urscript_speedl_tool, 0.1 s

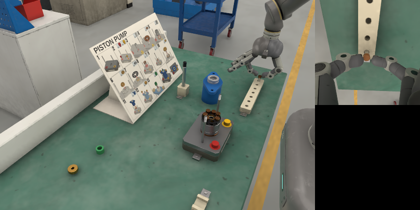R 436 561 929, 0 100 0, -87 0 50, 14, tips 0 -20 158, 30 123 159, 0 18 160, -30 124 157. Base. Camera 609, -1 61 79, 100 1 0

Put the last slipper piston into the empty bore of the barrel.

speedl(in_tool([0.000, 0.000, 0.000, 0.00, 0.00, 0.00]), a=5)
rq_move(247)
set_thumb([0.000, 0.010, 0.000])
set_index([0.000, 0.000, 0.000])
set_middle([0.000, -0.010, 0.000])
set_ring([0.000, 0.000, 0.000])
set_base([0.000, 0.000, 0.00])
